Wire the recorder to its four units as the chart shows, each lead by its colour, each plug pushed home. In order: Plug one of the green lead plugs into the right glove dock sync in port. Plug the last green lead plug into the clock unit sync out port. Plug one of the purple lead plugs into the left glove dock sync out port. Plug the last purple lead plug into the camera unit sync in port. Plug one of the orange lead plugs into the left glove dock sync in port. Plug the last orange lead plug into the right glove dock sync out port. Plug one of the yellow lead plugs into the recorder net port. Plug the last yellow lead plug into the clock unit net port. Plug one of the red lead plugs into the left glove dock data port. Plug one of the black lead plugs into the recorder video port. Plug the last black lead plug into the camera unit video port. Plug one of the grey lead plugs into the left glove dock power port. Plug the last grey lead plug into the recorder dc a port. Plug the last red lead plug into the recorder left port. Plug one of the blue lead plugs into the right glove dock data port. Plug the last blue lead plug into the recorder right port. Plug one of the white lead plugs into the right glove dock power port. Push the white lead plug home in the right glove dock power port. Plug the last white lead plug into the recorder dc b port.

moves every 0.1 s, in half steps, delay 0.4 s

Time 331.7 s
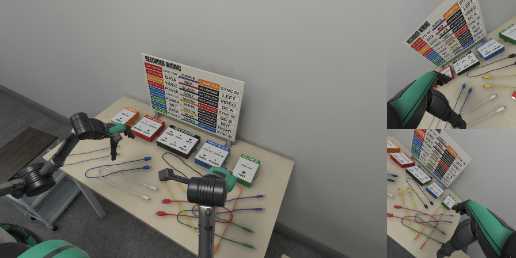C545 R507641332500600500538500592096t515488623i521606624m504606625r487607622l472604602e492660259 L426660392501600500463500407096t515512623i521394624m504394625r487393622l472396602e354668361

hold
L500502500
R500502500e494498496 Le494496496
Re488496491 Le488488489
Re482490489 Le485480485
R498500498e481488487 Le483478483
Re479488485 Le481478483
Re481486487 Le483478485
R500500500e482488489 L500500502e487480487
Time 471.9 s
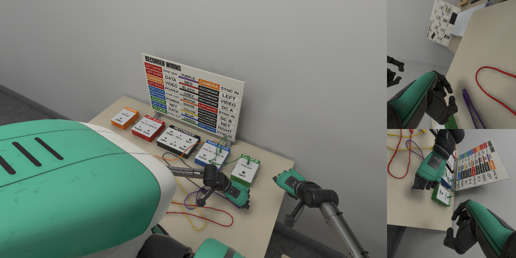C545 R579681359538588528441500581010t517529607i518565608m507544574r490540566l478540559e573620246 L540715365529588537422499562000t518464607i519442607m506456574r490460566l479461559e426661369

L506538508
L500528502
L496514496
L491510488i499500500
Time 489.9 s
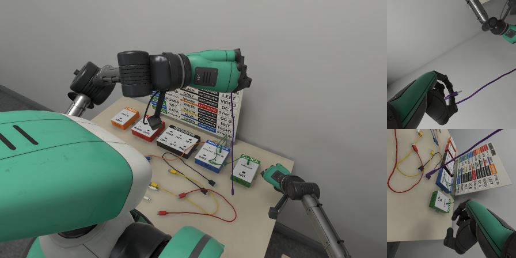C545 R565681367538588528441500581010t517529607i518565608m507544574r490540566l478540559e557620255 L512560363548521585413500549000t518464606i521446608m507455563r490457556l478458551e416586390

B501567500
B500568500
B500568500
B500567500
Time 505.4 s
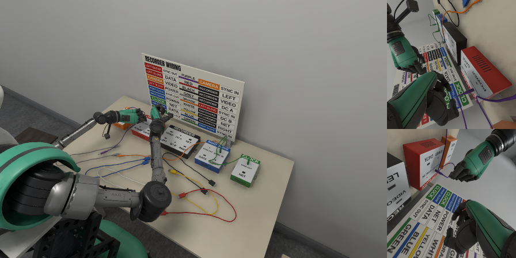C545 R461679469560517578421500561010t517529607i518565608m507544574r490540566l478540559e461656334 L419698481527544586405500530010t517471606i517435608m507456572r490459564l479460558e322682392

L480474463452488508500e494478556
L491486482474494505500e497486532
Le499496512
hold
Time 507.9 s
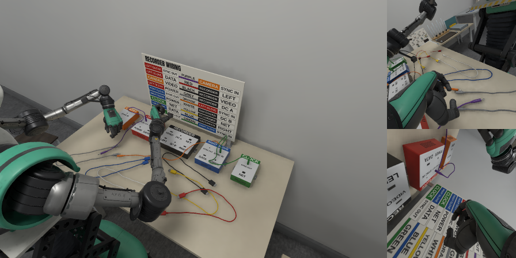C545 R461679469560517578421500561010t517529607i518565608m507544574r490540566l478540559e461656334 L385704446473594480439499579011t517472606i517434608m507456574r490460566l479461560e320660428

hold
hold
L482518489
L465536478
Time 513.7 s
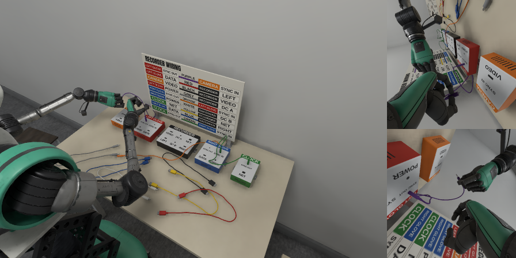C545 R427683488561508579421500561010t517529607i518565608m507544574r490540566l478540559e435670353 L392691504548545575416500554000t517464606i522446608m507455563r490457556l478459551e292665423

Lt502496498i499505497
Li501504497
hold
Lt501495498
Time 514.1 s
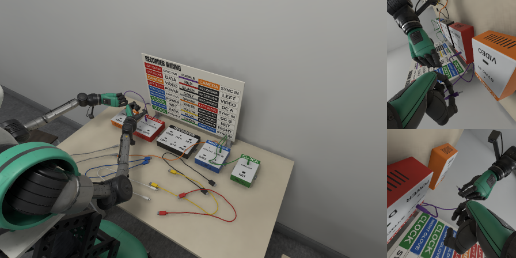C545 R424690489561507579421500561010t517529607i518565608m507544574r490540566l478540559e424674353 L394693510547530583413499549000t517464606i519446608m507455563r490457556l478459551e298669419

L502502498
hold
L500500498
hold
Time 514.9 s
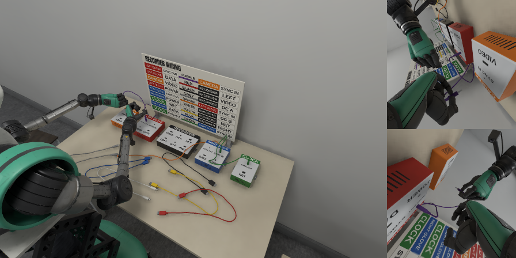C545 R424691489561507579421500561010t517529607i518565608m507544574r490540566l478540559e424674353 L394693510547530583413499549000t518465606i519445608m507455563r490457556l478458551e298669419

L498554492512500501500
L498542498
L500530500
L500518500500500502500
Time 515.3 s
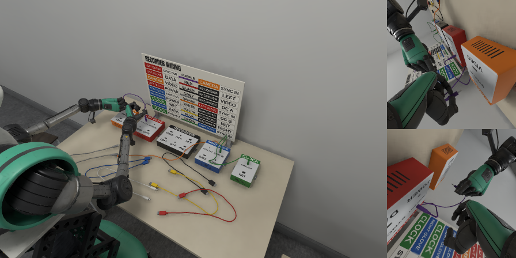C545 R424691489561507579421500561010t517529607i518565608m507544574r490540566l478540559e424674353 L393700508547524585413497549000t518465606i519445608m507455563r490457556l478458551e300672416

L500512500
L500508500e512502495
L500510500e521506489
hold
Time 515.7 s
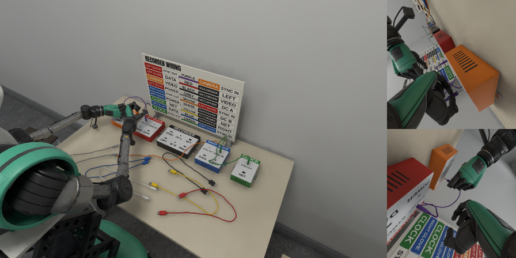C545 R424691489561507579421500561010t517529607i518565608m507544574r490540566l478540559e424674353 L393708508547521586413494549000t519465606i519445608m507455563r490457556l478458551e305675412

hold
hold
L500502500
Lt500494497i501506497
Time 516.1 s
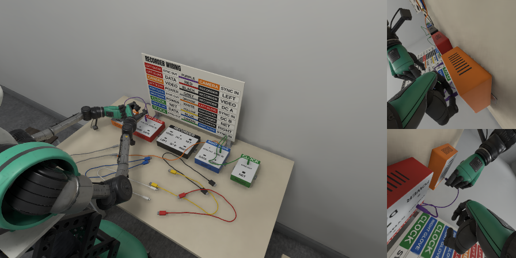C545 R424690489561507579421500561010t517529607i518565608m507544574r490540566l478540559e424674353 L393710508547522586413494549000t518465607i519445608m507455563r490457556l478458551e307675411

Lt501491495i502508495e516506491
L500504500t501489494i502510494e529508485
L500506500t501490495e529508485
L498506500t501491496i501509495e518504491
Lt501490494i501511493
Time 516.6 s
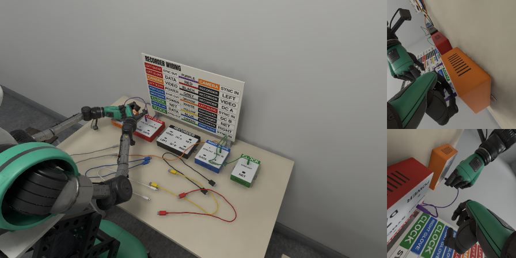C545 R424690489561507579421500561010t517529607i518565608m507544574r490540566l478540559e424674353 L393710508547522586413494549000t518465607i519445608m507455563r490457556l478458551e309676410

Lt502488493i502513492
Lt502486492i502514491
Lt502485491i502516489
Lt503483490i504516489
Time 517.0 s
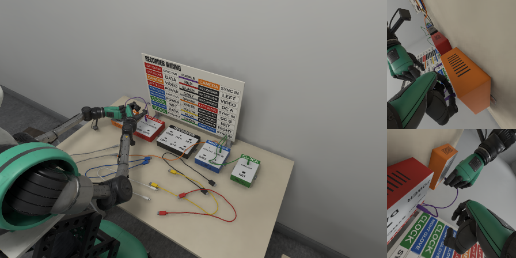C545 R425690489561507579421500561010t517529607i518565608m507544574r490540566l478540559e424674353 L393710508547521586413494549000t518464606i520445608m507455563r490457556l478458551e313677408

L498502500498500500500
L498502502492500498500e490496510
L498502502484500497500i504516488e483492517
L498506502484500499500
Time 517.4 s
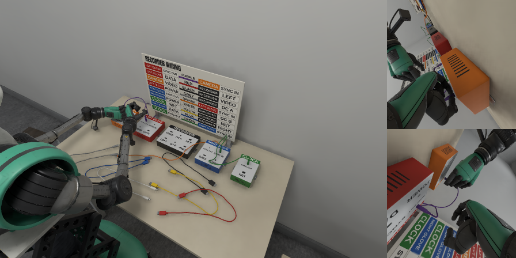C545 R424690489561507579421500561010t517529607i518565608m507544574r490540566l478540559e424674353 L393710508547522586413494549000t518464606i519445608m507455563r490457556l478458551e313677408

L498508500490500502500
L498512498
L498516498
L498518498498500500500
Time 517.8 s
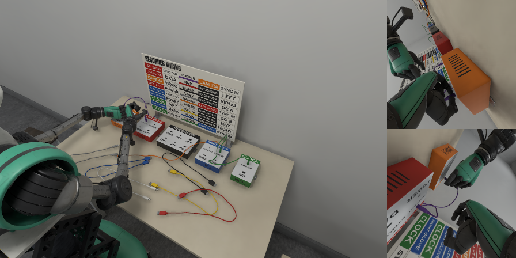C545 R424691489561507579421500561010t517529607i518565608m507544574r490540566l478540559e424674353 L393711508547527584413499549000t518464606i519446608m507455563r490457556l478458551e311676410

L498520500
L498522500
L498524500
hold
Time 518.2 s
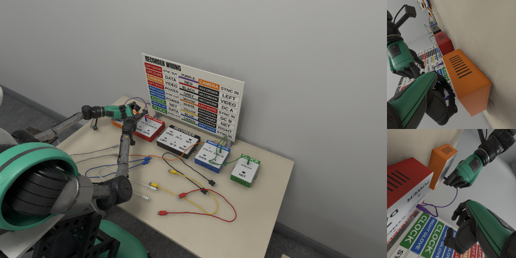C545 R425690489561507579421500561010t517529607i518565608m507544574r490540566l478540559e424674353 L393712508547529583413500549000t517464606i519445608m507455563r490457556l478458551e311675411

L498518498
hold
hold
R514472499496500504500 L498510500t503491496i502509495
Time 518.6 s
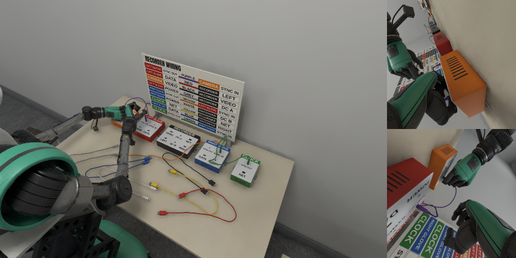C545 R424690489561507579421500561010t517529607i518565608m507544574r490540566l478540559e424674353 L393713508547529583413500549000t516464606i519445608m507455563r490457556l478458551e312675411

R526448491490500508500 L500504500t501500500i500501500
R533444487486500509500 L500502500t500501500i500499500
R523460487488498509500 L498500498t500502500i499498500
R512474493492498506500 L487478485500496500500t500502500i500497500
L479454469498490502500t500503500i500497500
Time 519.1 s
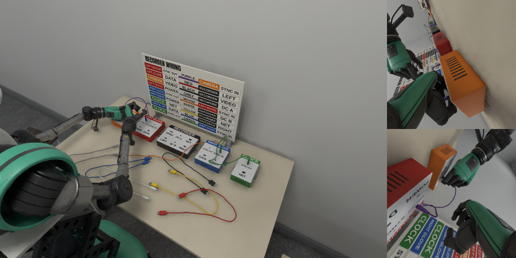C545 R426686488561509579421500561010t517529607i518565608m507544574r490540566l478540559e435669354 L393713508547530583413500549000t516464606i519445609m507455563r490457556l478458551e312675411

L480432459492480504500t500507501i499492499m500501504r500502503l501502503e440520455
L484418463486470505500t501504500m500501506r500503504l500501503e464518454
L485414467480466507500m499500507r500502506l501503504e492518458
L480422463466468511500m499500506l501501505
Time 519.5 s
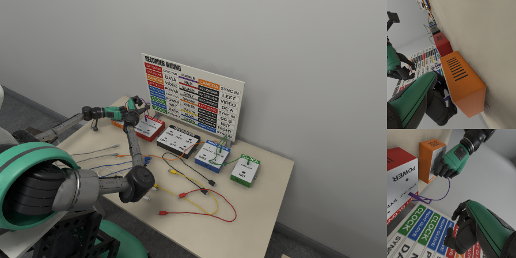C545 R430680486560518578420500561010t517529607i518565608m507544574r490540566l478540559e446662354 L391711506545531584412500548002t516466606i518443609m507455563r490457556l478458551e306677407

L472438459449474514500m499500505r500500503l500500503e520504493
L468450455437478513500r500500502l500500503e523494515
L468458455435480513500t501500500m500500502r500500502
L472462453433482511500r500500502
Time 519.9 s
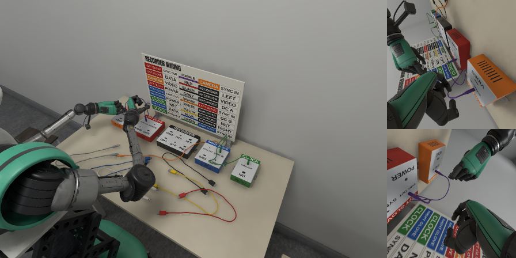C545 R430679486560518578420500561010t517529607i518565608m507544574r490540566l478540559e446662354 L388697499530539587406500533010t517471606i518436608m507456569r490460560l478459554e301680401

L476466457440484509500r500500502l501500501e506478552
L485478471460490504500m500500501r500500502l501500501e492480542
hold
Ll500500501
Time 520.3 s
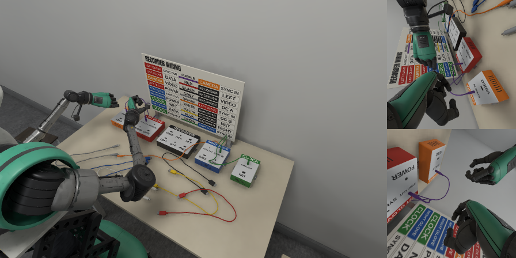C545 R430679486560518578420500561010t517529607i518565608m507544574r490540566l478540559e446662354 L381687490512571569401501517010t517471606i517435608m506457573r490460564l478460558e306680401

hold
Le494496506
L502500500e465486521
Le438472537
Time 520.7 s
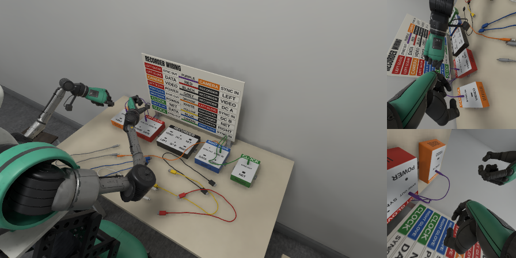C545 R430679486560518578420500561010t517529607i518565608m507544574r490540566l478540559e446662354 L377683483505588547400500509010t518471606i517435608m506457574r490460566l479461559e306677408

L498500502e426460545
L498498502500500500500e428452545
Le434446545
Le438442541
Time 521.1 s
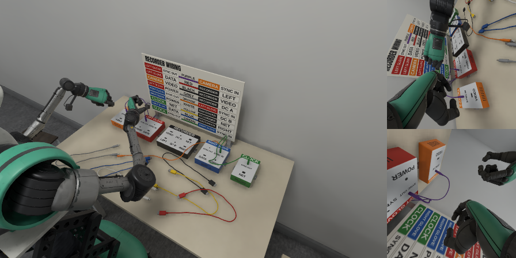C545 R430680486560518578420500561010t517529607i518565608m507544574r490540566l478540559e446662354 L378683483505588547400500509010t518471606i517435608m506457574r490460566l479461560e303676410

Le446438540
L500498500e452436538
Le460436534
Le467436533
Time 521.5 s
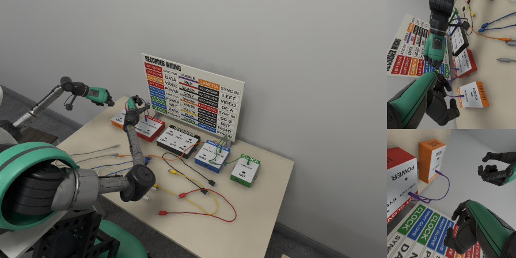C545 R430679486560518578420500561010t517529607i518565608m507544574r490540566l478540559e446662354 L378683483504588547400499509010t518471606i517435608m506457574r490460566l479461560e289667419

Le473436529
Le481446523
hold
hold
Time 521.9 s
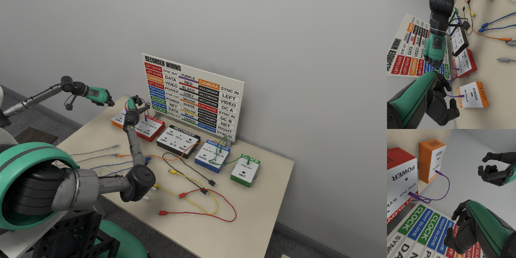C545 R430680486560518578420500561010t517529607i518565608m507544574r490540566l478540559e446662354 L378684483504588547400499509010t518471606i517435608m506457574r490460566l479461560e280654427

hold
hold
R491502480483510513500t500499500i500501500
R482506459465520528500
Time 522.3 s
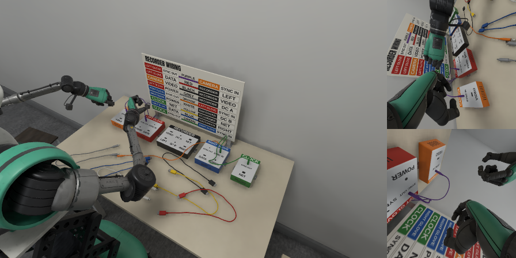C545 R430680486560518578420500561010t517529607i518565608m507544574r490540566l478540559e446662354 L378683483504588547400500509010t518471606i517435608m506457574r490460566l479461560e276644432

R476510447454526538500
R474514447454526540500
R474514447456524542500
R476512447458524544500
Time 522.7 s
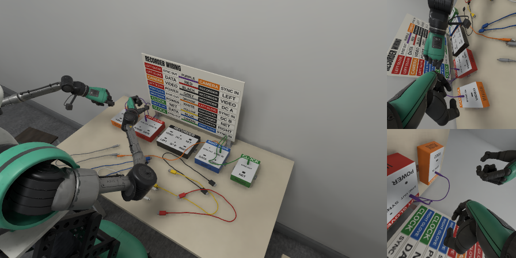C545 R429680484562526574423499564011t517529607i518565608m507544574r490540566l478540559e447661354 L378684483504588546400500510010t518471606i517435608m506457574r490460566l479461560e276644432

R478512447460526546500
R476512447464526548500
R476512447466526551500
R478514447468526551500
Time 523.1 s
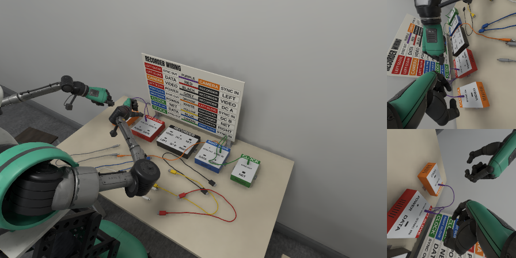C545 R424684472559563550436500576011t517528607i518566608m507544574r490540566l478540559e451656356 L378683483505588546400500510010t518471606i517435608m506457574r490460566l479461560e276644432

R478516447470526553500
R478518449472526553500
R478520447476526555500
R478524447478526555500
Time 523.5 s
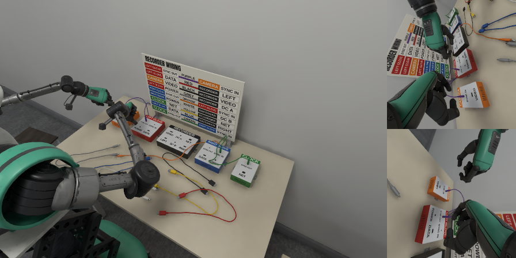C545 R418689459535592519452500588011t517528607i518566608m507544574r490540566l478540559e450658354 L378683483505588546400500510010t518471606i517435608m506457574r490460566l479461560e276644432

R480534447480526555500
R480544447484524555500
R480570449488524554500
R482592455490522548500
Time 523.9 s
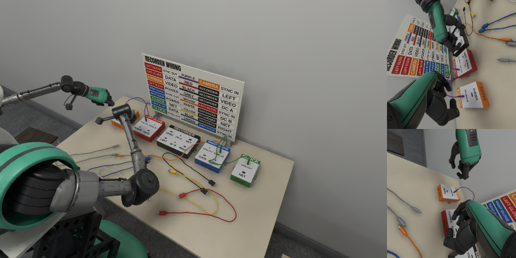C545 R412693447499600500469500595011t517528607i518566608m507544574r490540566l478540559e449663347 L378684483505588546400500510010t518471606i517435608m506457574r490460566l479461560e276644432

R487602467492516536500
R491592478497510524500
R494558490499506512500
R498522496
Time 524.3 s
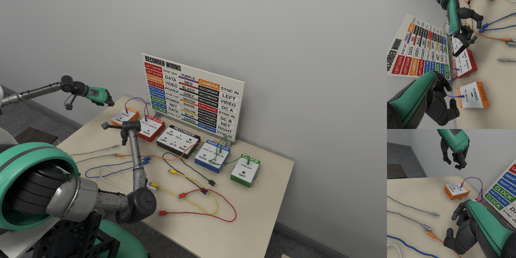C545 R406707437462592495486500599011t517528607i518566608m507544574r490540566l478540559e446671334 L378683483505588546400500510010t518471606i517435608m506457574r490460566l479461560e276644432

hold
hold
R482518497500496500500
R466534497500494500500
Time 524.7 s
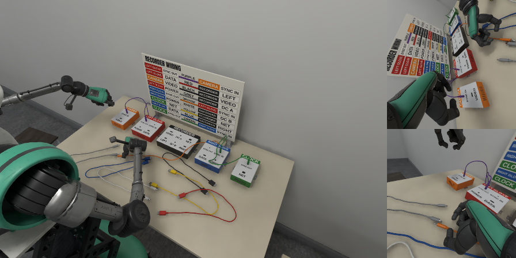C545 R404719434452587495491500600011t517528607i518566608m507544574r490540566l478540559e443674329 L378684483504588546400500510010t518471606i517435608m506457574r490460566l479461560e276644432

R466540497
R478532499500498500500
R488524499
R496516500
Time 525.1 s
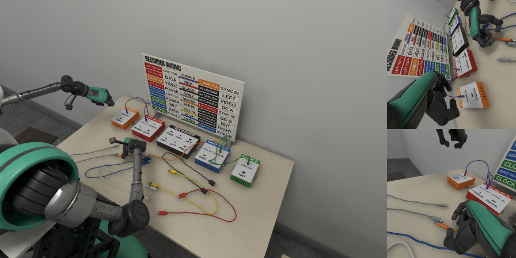C545 R402721434452587495489500599011t517528607i518566608m507544574r490540566l478540559e442674329 L378683483504588547400500510010t518471606i517435608m506457574r490460566l479461560e276644432

R500508500
R502504500
hold
hold
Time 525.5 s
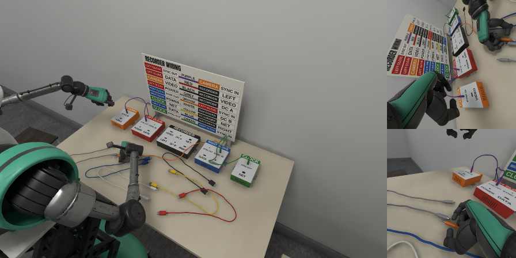C545 R398728434452587494487500599011t517528607i518566608m507544574r490540566l478540559e439676330 L378683483504588546400500510010t518471606i517435608m506457574r490460566l479461560e276644432

Rt499505500i500495500
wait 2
Ri501495500
Ri501495500
Rt500501500
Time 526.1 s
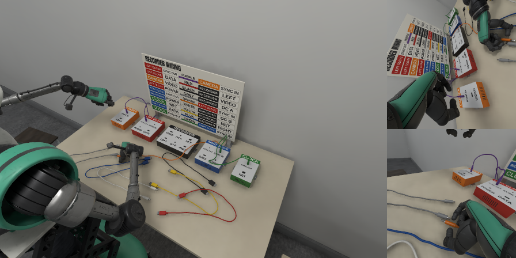C545 R398728434452587494488500599009t518530606i518563608m507544574r490540566l478540559e439676330 L378683483504588546400500510010t518471606i517435608m506457574r490460566l479461560e276644432

Rt499503500i500495500
Ri500495500
R500500498t500499500i499500500
R500496498t500502498i500498498m500500499r500500499
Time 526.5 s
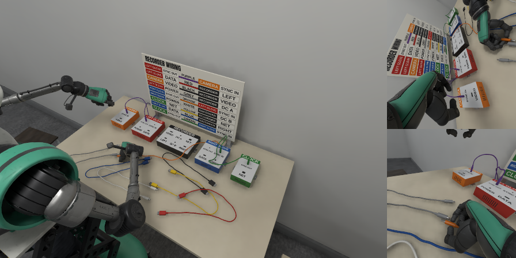C545 R398728434452587494488500599002t518534606i519557608m507544574r490540566l478540559e439676330 L378683483504588546400500510010t518471606i517435608m506457574r490460566l479461560e276644432

R500490498t501504497i501496496m500500497r500500497l500500498
R500482500i501496498l501500497
R500478500t500502500i500498500m500500497r500500497
R500476500m500500497r500500497l501501498
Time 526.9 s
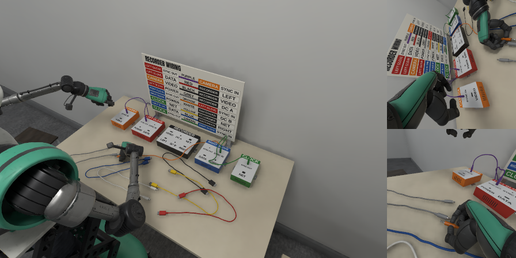C545 R398728434452587494488500599000t518534606i519555608m507544574r490540566l478540559e439676330 L378683483504588546400500510010t518471606i517435608m506457574r490460566l479461560e276644432

R500476500m500500497l500500498
R500476500t500503499i501497498m500500497r500500497l500500498
R500482500
R500490500m500500498r499501498l500501499
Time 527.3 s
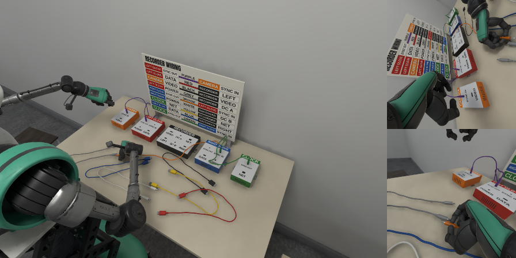C545 R398725434452587494488500599000t518535606i519555608m507544571r490540563l479540556e440676330 L378683483504588546400500510010t518471606i517435608m506457574r490460566l479461560e276644432

R500496500
hold
R500500500
R510482496500492492500t501505498i501495498m500500499r500501499l500500499
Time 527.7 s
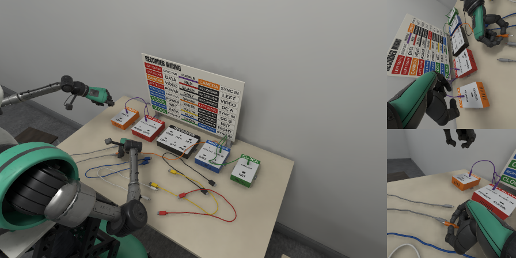C545 R398721434452587494488500599000t518535606i519555608m507544568r491540560l479540554e441675330 L378683483504588546400500510010t518471606i517435608m506457574r490460566l479461560e276644432

R526448493505478480500m500501498r500501498l500500498
R546420490509466470500t501506498m500500497l500501498
R559412485509460466500t501507497i501493496m500501498r500501498
R567414481511458466500t501508496i501492495m500500498
